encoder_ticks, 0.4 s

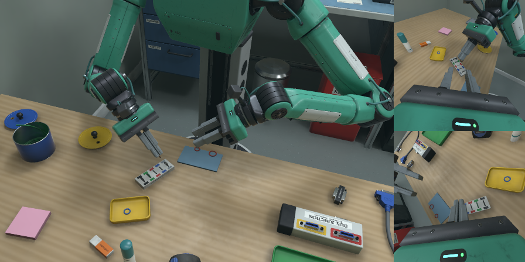R joints 34 8 -39 105 -126 86 -2, 537 82 90, 8 67 -74, 86 -43 -29, 1. L joints 8 52 -16 132 -109 52 -17, 485 177 141, 46 -73 -50, -85 -53 -1, 31. Torso joints 668. Camera 1065 454 740, -67 -32 -67, -45 89 2
2430,2143,1605,3238,609,3027,2030,1,2136,2638,1861,3552,808,2638,1858,31,668

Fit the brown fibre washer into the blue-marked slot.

2414,2174,1547,3288,518,2971,1935,0,2137,2638,1861,3552,808,2639,1859,31,668
